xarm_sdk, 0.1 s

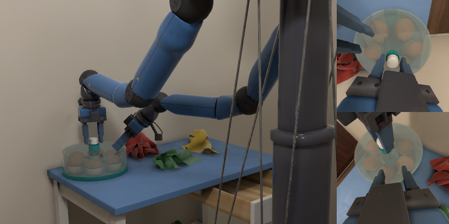R 589 178 920, 50 50 -71, 71 -70 0, 50. L 645 254 938, 0 0 -100, 21 98 0, 44. Base. Camera -984 1012 1401, 81 -55 -20, -56 -83 -3
right.set_servo_cartesian([589.1, 177.6, 920.3, 180.0, -44.8, 45.3])
right.set_gripper_position(450)
left.set_servo_cartesian([644.6, 253.9, 938.1, 179.8, 0.1, 167.9])
left.set_gripper_position(394)
base.move(0.0, 0.0, 0.0)

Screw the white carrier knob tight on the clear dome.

right.set_servo_cartesian([588.7, 177.4, 917.0, 179.8, -44.4, 45.4])
left.set_servo_cartesian([645.1, 254.1, 937.8, 179.8, 0.1, 167.9])
left.set_gripper_position(32)
